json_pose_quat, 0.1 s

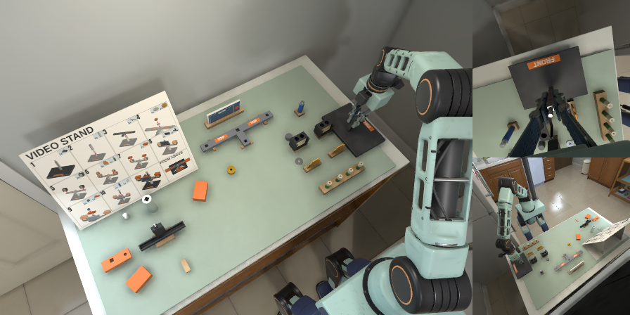R 485 -322 93, 2 3 -100, -100 3 -2, 12. Base. Camera 169 357 987, 40 -25 -88, -52 -85 0
{"arm": {"position": [0.485, -0.322, 0.093], "rotation": [0.016, -0.698, 0.716, 0.004], "gripper": 0.012}, "base": [0.000, 0.000, 0.000]}

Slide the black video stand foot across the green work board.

{"arm": {"position": [0.472, -0.323, 0.093], "rotation": [0.012, -0.695, 0.718, 0.013], "gripper": 0.000}, "base": [0.000, 0.000, 0.001]}
